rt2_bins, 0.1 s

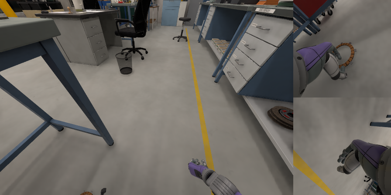R 492 -240 225, 73 -36 -58, -6 81 -58, 12, tips 13 23 124, 23 48 124, 7 52 124, -10 44 54. L 163 330 16, 0 0 -100, 24 -97 0, 16, tips 18 -25 106, 17 -69 107, 7 -43 74, -10 -40 66. Base. Head 14 45. Camera 285 19 894, 69 17 -70, 24 -97 0

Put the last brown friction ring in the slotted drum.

0 128 128 128 128 128 128 224 128 128 128 128 128 128 128 128 128 128 128 128 127 128 125 128 128 128 213 128 128 128 128 128 128 128 128 128 128 128 128 128 128 128 128 128
